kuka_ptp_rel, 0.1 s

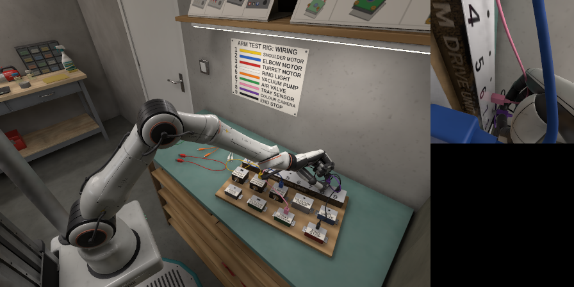R joints 10 38 93 -147 25 74, 848 -231 72, 36 -77 -53, 92 40 3, 0, tips 23 52 155, 26 79 157, 10 64 89, -14 62 79, -32 59 72. Torso joints 504. Base. Camera 207 -505 731, 38 70 -60, 85 -52 -7

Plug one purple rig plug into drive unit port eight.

PTP_REL {A1 0.26, A2 0.12, A3 -0.23, A4 -0.32, A5 -0.24, A6 0.29}
